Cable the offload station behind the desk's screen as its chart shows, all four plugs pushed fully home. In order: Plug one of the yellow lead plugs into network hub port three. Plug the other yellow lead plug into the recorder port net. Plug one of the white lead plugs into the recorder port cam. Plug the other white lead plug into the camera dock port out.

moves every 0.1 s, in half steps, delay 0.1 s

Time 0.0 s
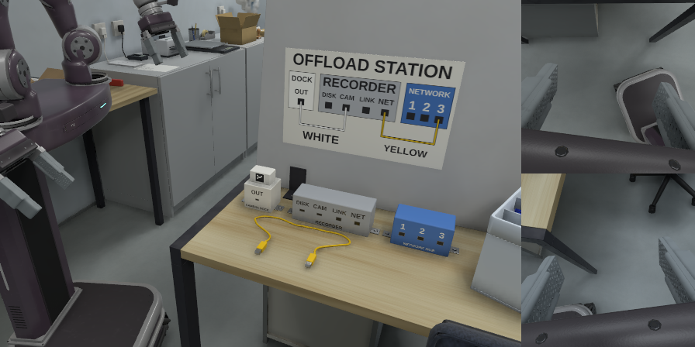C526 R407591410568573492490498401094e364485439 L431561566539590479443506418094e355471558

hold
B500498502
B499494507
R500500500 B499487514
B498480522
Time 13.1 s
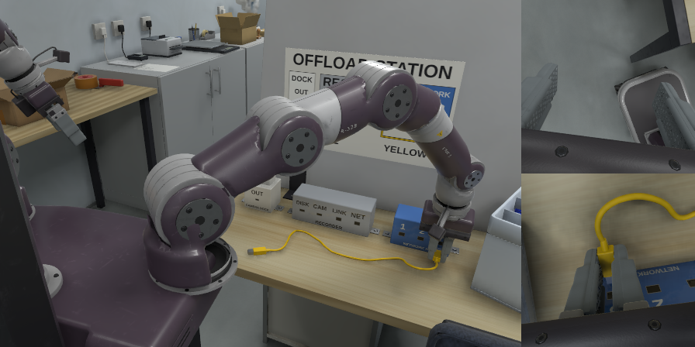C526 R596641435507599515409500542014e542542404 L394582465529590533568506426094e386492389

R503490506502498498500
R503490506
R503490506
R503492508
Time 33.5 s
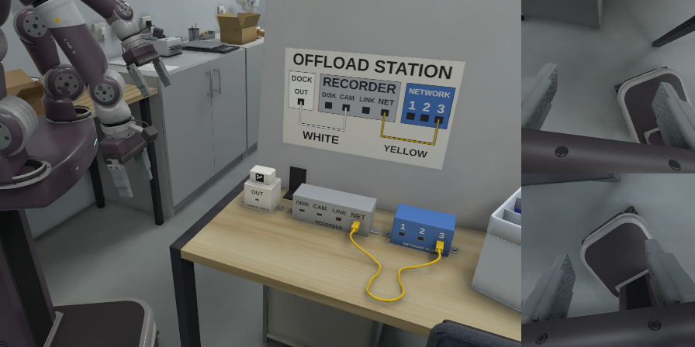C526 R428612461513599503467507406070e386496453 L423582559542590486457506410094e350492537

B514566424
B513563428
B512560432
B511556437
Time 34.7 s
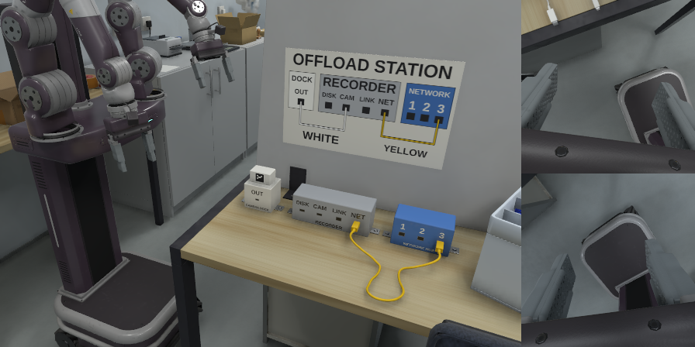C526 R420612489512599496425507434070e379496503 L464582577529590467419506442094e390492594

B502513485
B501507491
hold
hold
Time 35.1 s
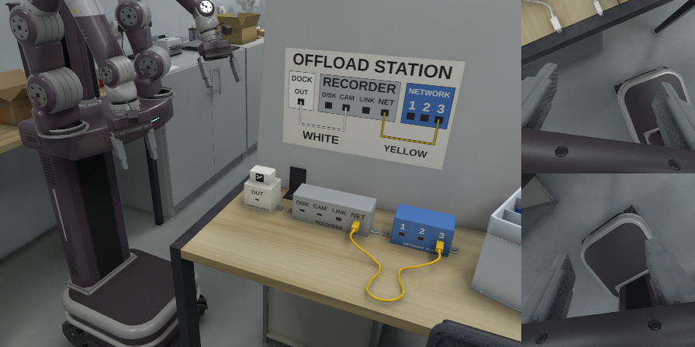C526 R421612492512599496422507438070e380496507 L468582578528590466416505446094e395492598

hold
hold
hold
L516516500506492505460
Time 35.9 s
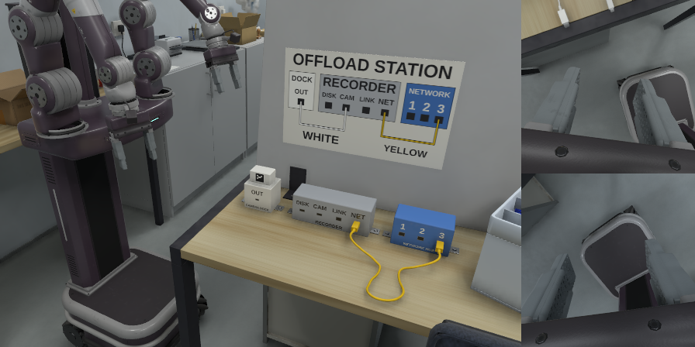C526 R420612492512599496422507438070e380496507 L475588577527593475422506438049e407491598

L583590493517472506500
L583590493513474511500
L581590492508476517500
L579592494508476523500
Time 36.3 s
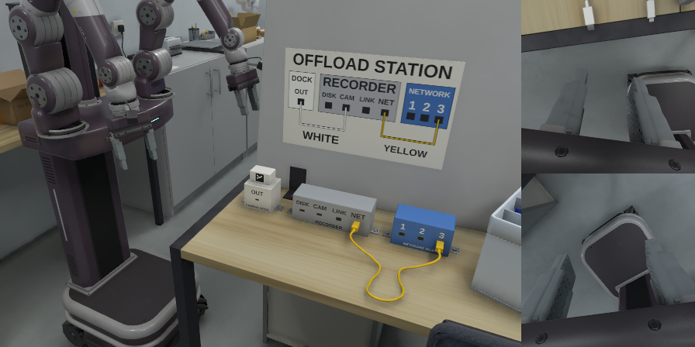C526 R420612492512599496422507438070e380496507 L492607575523597492435509425040e436497590

L575590496507478527500
L563580496505480525500
L549568497506484521500
L530552497505490513500
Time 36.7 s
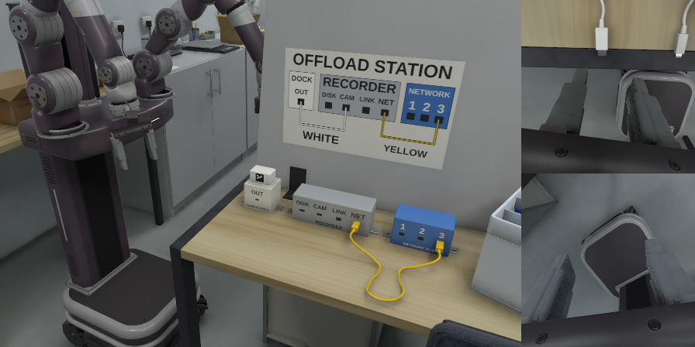C526 R421612492512599496422507438070e380496507 L507625573504600499446502416040e462514584

L516538498503496508500
L506520499
hold
L500498502
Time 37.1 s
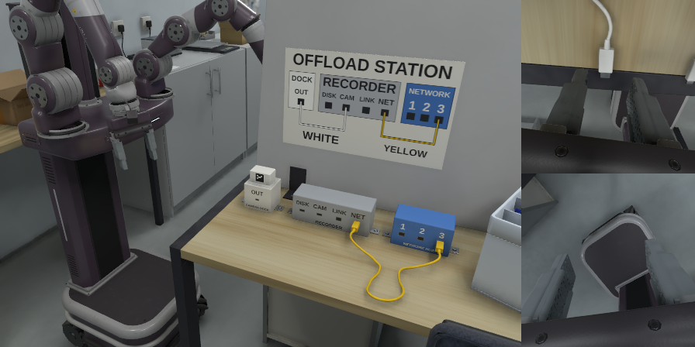C526 R420612492512599496422507438070e380496508 L512634573496600502450500414040e470524583

hold
hold
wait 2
L496496500
hold
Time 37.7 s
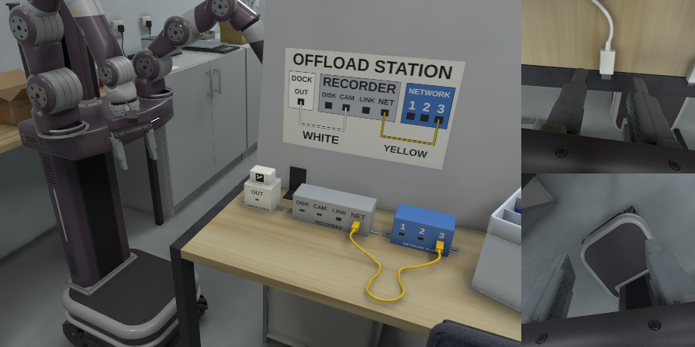C526 R420612492512599496422507438070e380496507 L512634573497600502450500414040e470524583

hold
hold
L502514498500498500489
L504530496500498502500
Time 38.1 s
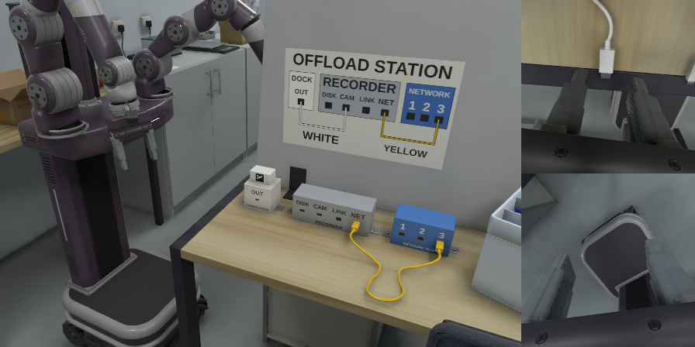C526 R420612492512599496422507438070e380496507 L512633573497600502450500414038e470524583

L504544496
L504546496502500500500
L500540498
L500530500500500500500
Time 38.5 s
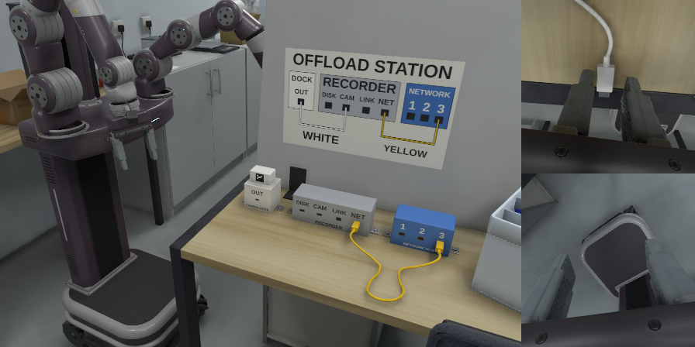C526 R420612492512599496422507438070e380496507 L513643572495600503450500413029e474530581

L498518500
L498510500500500500471
hold
hold
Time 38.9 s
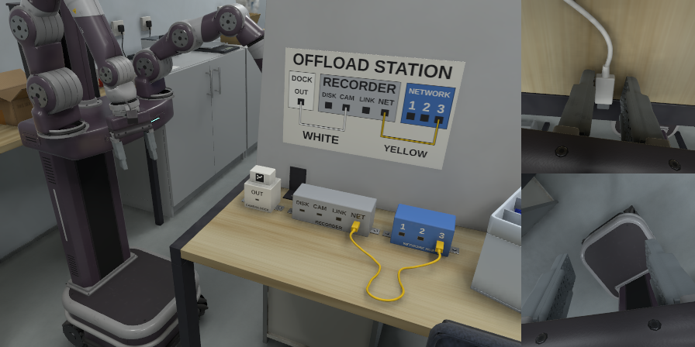C526 R420612492512599496422507438070e380496507 L513647572495600503450500413016e476534581

hold
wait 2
R508500517500488500524 L499484506498502498500
R520500538500476500500 L500468516498508496500
R532500562500468500500 L505458533497520492500
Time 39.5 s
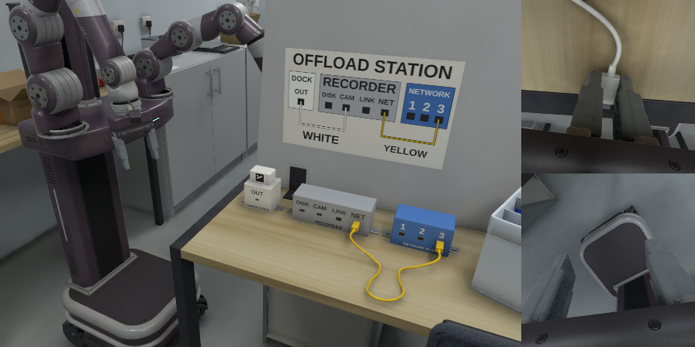C526 R422613494512599496425507434085e380496508 L513645573496600502449500414016e475533581

R542502579500464498500 L507458551495532489500
R551506590500462496500 L508466563495540489500
R553510594502460498500 L507472569495544489500
R548516583502466498500 L508480563497540492500
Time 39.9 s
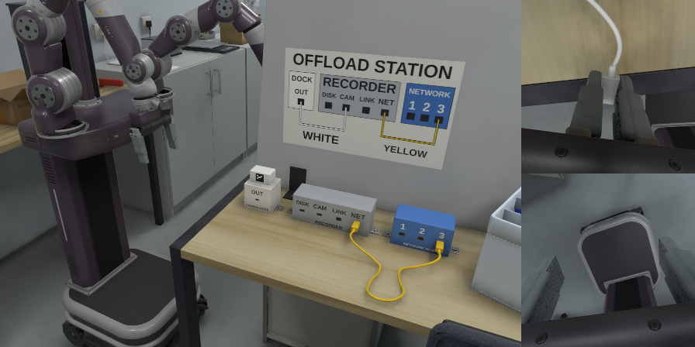C526 R432614510513599498444506417094e386497512 L515637584504600499430502429016e472525588

R537520568502474498500 L507484551498534496500
R524522545502482500500 L502490534500526498500
R511522525502490500500 L502492522500518498500
R503514510502496500500 L499494510500510498500
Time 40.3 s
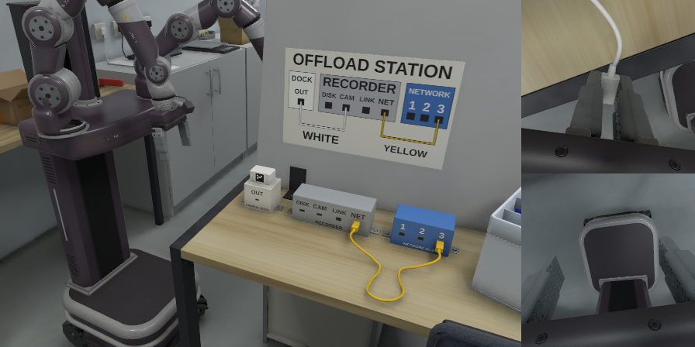C526 R439618522512599500459505409094e395501517 L517635593506600496416503446016e470523596

R500504504
L498498500
L498498500
hold
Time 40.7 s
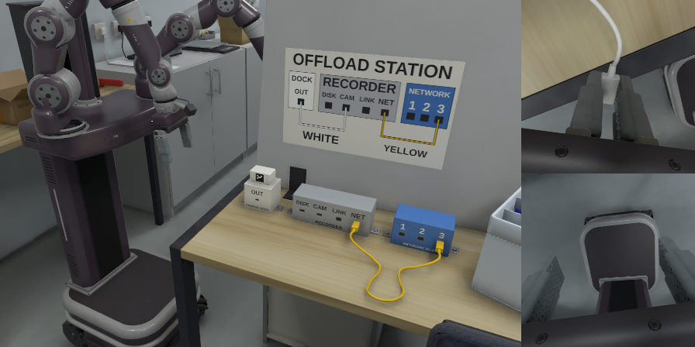C526 R439619523512599501460506408094e398502518 L517634594507600496414504448016e470523597

hold
R498498498
R498498496
hold
hold
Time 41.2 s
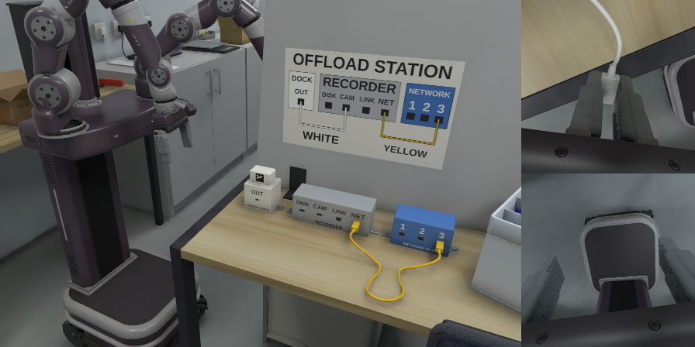C526 R440619523512599501460506409094e398502518 L517634594507600496415504448016e470523597

hold
L496496498
B500501500
L496498496 B500502499
L494498495 B500504499
L493498493 B500505499
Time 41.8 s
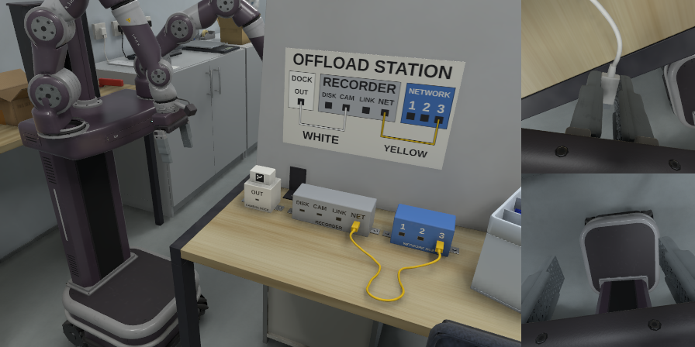C526 R440619523512599501460506409094e398502518 L517634594507600496414504448016e470522597

L493498491 B500506499
L493498489 B500506499
L491498487 B499507499
L489498487 B499509499
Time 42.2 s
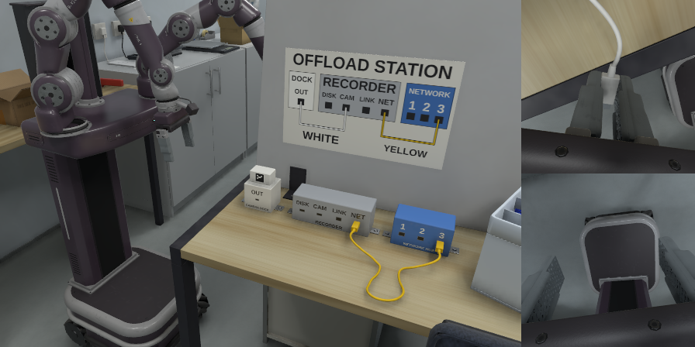C526 R441619525512599501460506409094e399502520 L517634594507600496414504449016e471522598

L489496487500498500500 B500510498
L490498485 B500511498
R498500500 L488498481 B500512498
L486498480 B499513498
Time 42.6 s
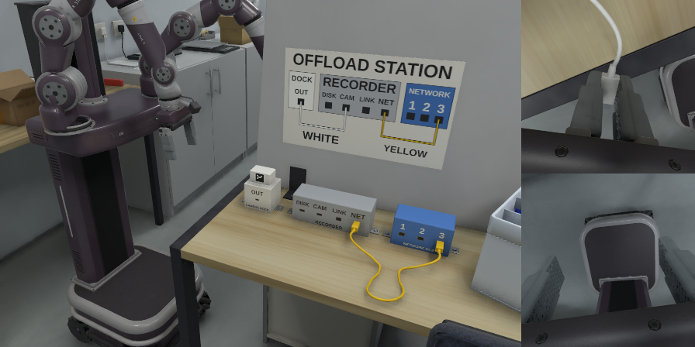C526 R442619528512599501459506409094e400502524 L517634594507600496415504448016e472521599

L486496482 B499513498
L484498480498498500500 B499514497
L484498478 B500515497
L486498476 B500515497
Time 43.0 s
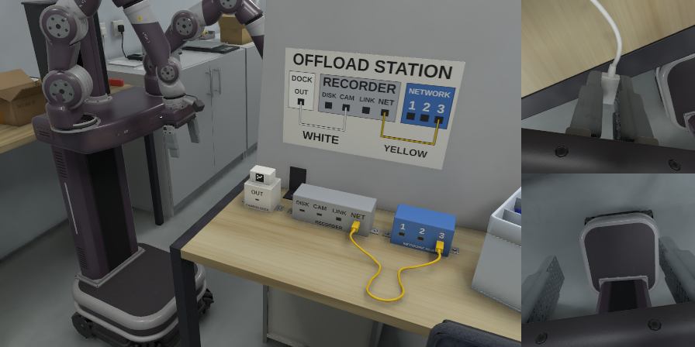C526 R444619533512599501459506409094e402502528 L516634594507600496414503448016e473520601

L486498476 B500515497
L482498476500498500500 B499516497
L482498476 B499517497
L483498474 B499518497
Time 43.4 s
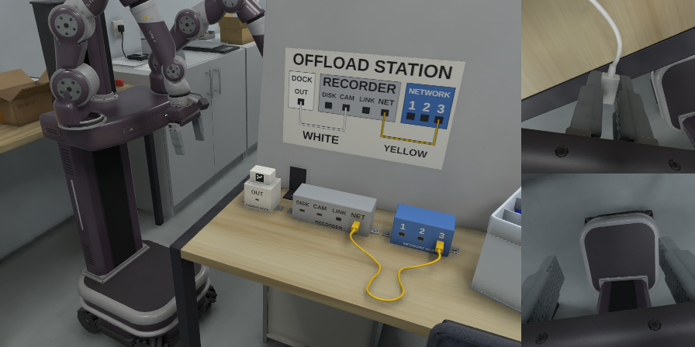C526 R446620538512599501458506409094e405502534 L517634594507600495414503448016e475519603

L483498474 B499518497
L483498474500498500500 B499518497
L483496474 B500518497
L483496474 B500518497
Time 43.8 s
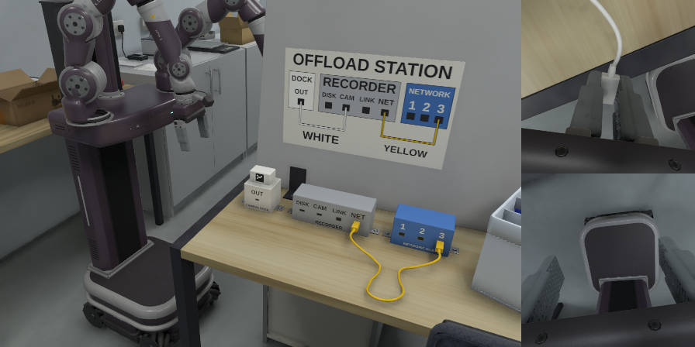C526 R449619543512599501457506410094e407502541 L517634594507600495414504448016e477519606

L483498474 B499518497
L483498474500498500500 B499517497
L481498474 B499518497
L483498474 B500518497
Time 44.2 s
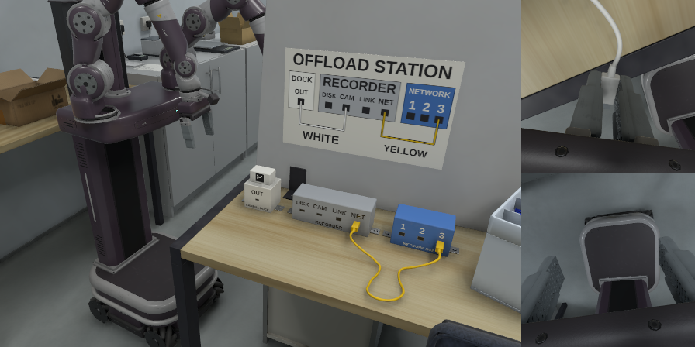C526 R452620550512599501456506410094e410502547 L517634594507600496415504448016e478518608

L485498474 B500517497
L484498476 B499516497
L482498476500498500500 B499516497
L482498478 B499516497
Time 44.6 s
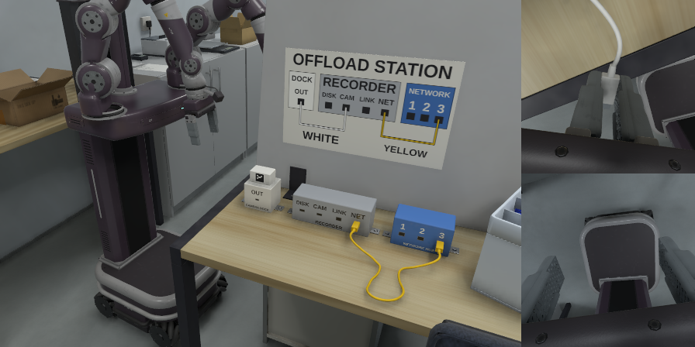C526 R455620556512599501456506411094e413502553 L517634594507600496414504449016e480517610

L484498478 B500516497
L486498478 B500515497
L488498481500498502500 B500514498
L486498480 B499513498
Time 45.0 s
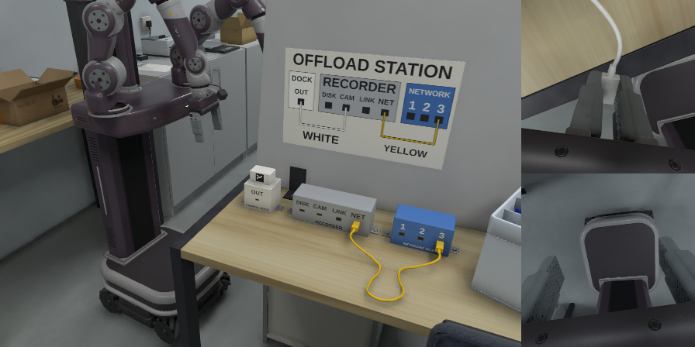C526 R458619561512599501455506411094e416502559 L517634595507600496414504448016e482517612

L488498483 B499512498
L488498485 B499511498
L490498485 B500510498
L489498487 B500509498
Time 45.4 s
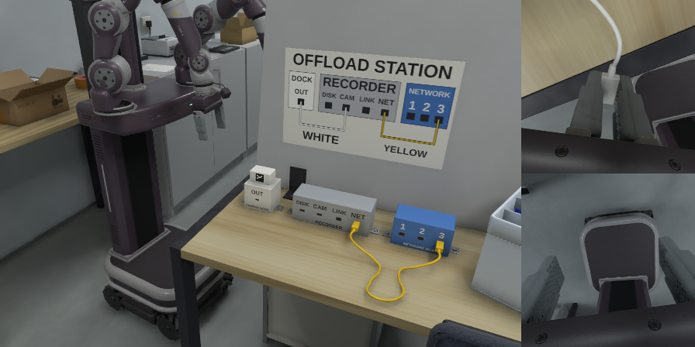C526 R460619565512599501454506411094e418502563 L517634595506600496414503448016e483517614

L491498487500498498500 B500509498
L491498489 B499508499
L493498491 B500506499
L493498493 B500505499
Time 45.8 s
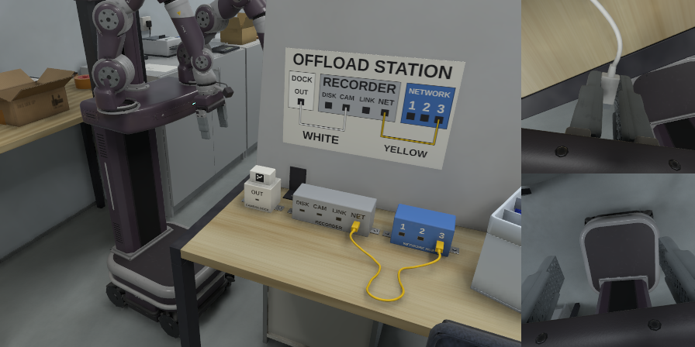C526 R461620568512599501454506411094e420502566 L517634595507600496415504448016e483517615

L495498493 B500504499
L496498496 B500503500
hold
hold
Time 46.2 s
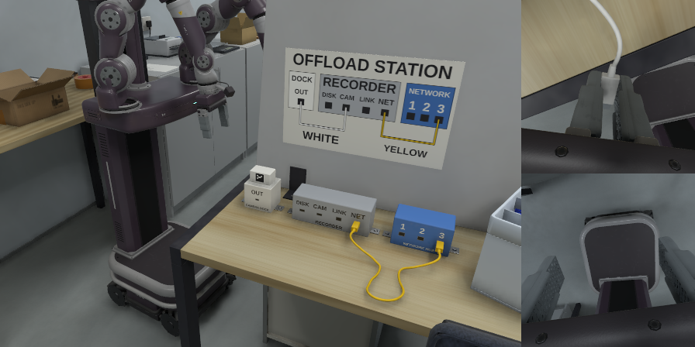C526 R462620569512599501454506412094e420502568 L517634595507600496415504448016e484517616

L498498498
hold
L498498500
hold
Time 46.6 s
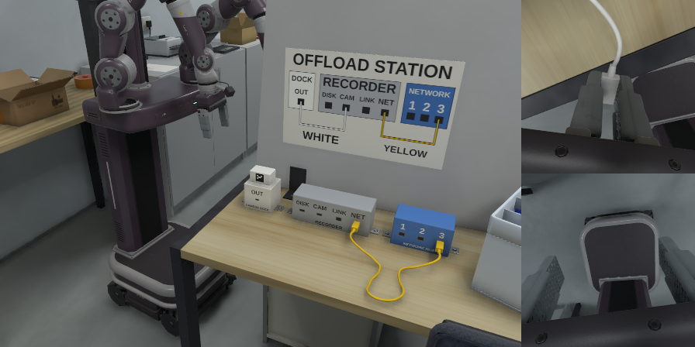C526 R462619569512599501454506412094e421502568 L517634595507600496415504448016e484517616

hold
R519504496500500500472
R541510488500498500500
R564518481
R579522474500498500500
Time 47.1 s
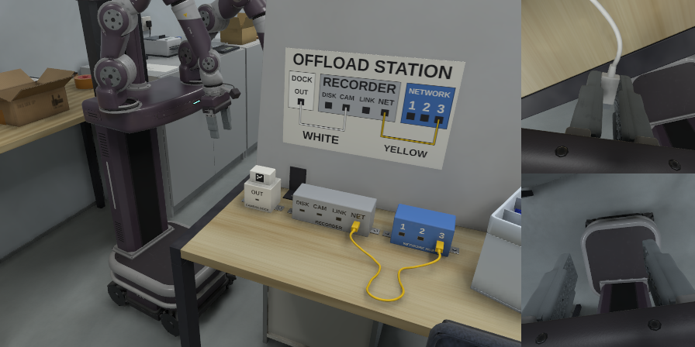C526 R468621568512599501455506411066e424504567 L517634595507600496415504448016e484517616

R588526469500498502500
R592528465499496506500
R590528465501496510500
R588528465502498516500
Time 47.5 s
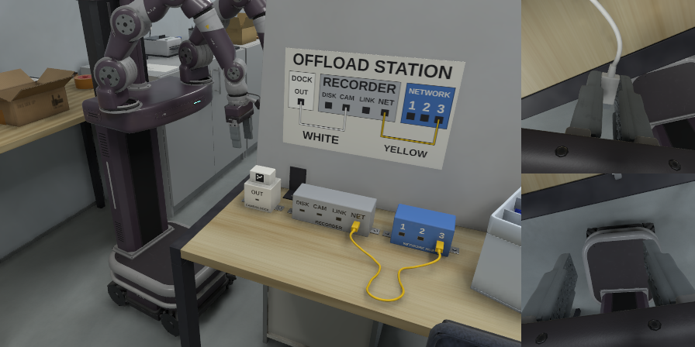C526 R486627561508600501456504410066e438513564 L517634595507600496415504448016e484517616

R578526468502498518500
R561526474502498516500
R540522480503498510500
R524518486501500506500
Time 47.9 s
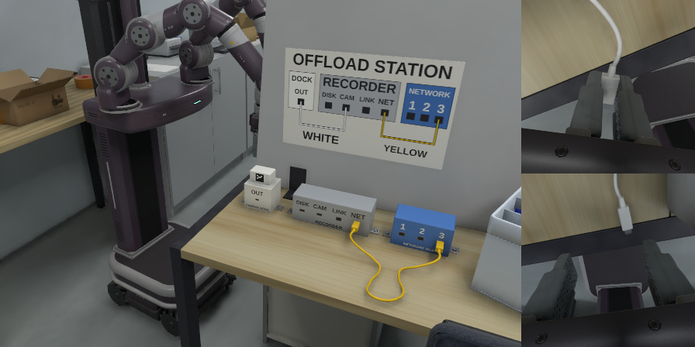C526 R501633554494600504457501410066e452527559 L517634595507600496415504448016e484517616

R511508493
hold
R498498500500500500500
hold
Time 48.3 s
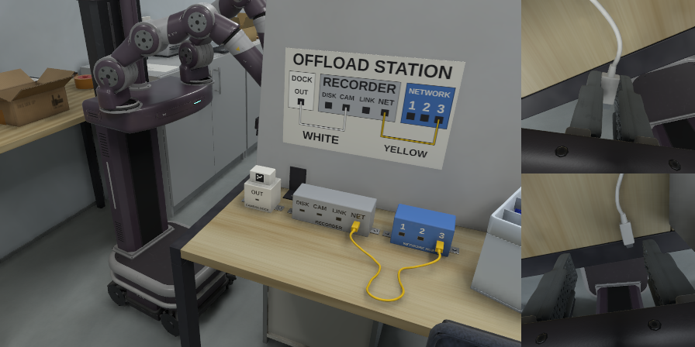C526 R503635553492600504457500410066e455532558 L517634595507600496415504448016e484517616

hold
R501514494500498500490
R501528492
R499540490
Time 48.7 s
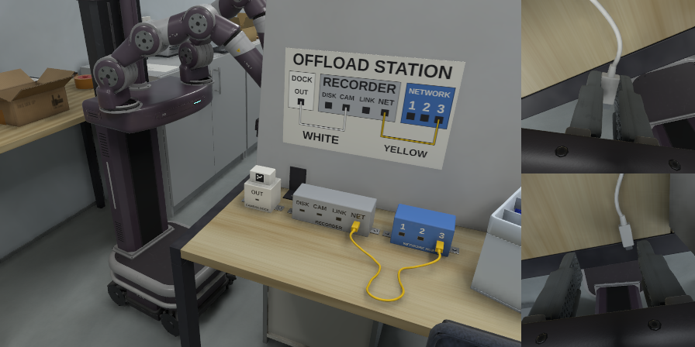C526 R503637552492600504458500409056e456533557 L517634595507600496415504448016e484517616

R499542494498500498500
R498540496
R498530498
R498518500
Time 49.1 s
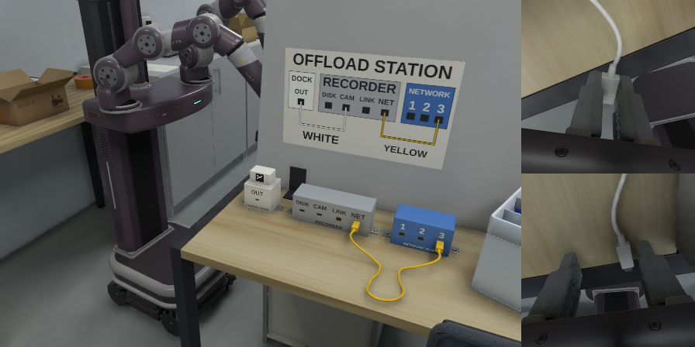C526 R504645551492600503458500409056e458539556 L517634595507600496415504448016e484517616

R498510500500500500460
R498504500500500500460
R498502500500500500460
R498502500500500500484
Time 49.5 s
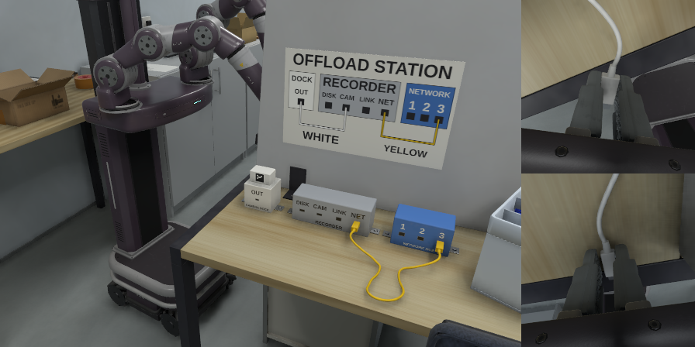C526 R503647551492600503458500409016e459541556 L517634595507600496415504448016e484517616

hold
hold
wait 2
R488486515500500498500 L488486503
R477468532500500496500 L475472505
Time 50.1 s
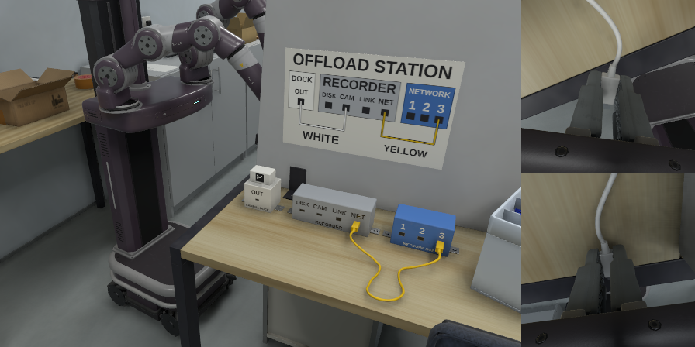C526 R503647551492600503458500409012e459541556 L517634595507600496415504448016e484517616

R457444544501500488500 L459456506498500498500
R441430546500500482500 L447450505496502496500
R428422539498500478500 L440448500496506496500
R418420532497500476500 L436450495494510495500
